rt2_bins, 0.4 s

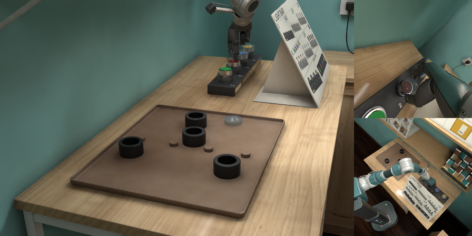R -95 -703 100, -1 0 -100, -78 -63 1, 43, tips 15 16 124, 24 74 126, 7 73 125, -10 42 56, -22 41 51. Base. Camera 1167 64 494, -71 -58 -39, -62 78 -3

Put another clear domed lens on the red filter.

0 132 127 123 132 162 128 179 128 128 128 128 128 128 128 128 128 128 128 128 128 128 128 128 128 128
